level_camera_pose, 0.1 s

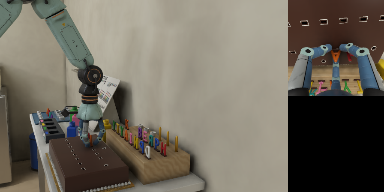R -198 350 984, -2 100 -1, 14 2 99, 24, tips 0 -20 146, 17 9 146, -18 10 147. Base. Camera 433, 0 17 98, 100 -2 0
R451587496498600499514502599024t500500500i500500500m500500500 B500500500

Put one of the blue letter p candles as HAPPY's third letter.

R451586496498600499514502599026t500499501i501501500
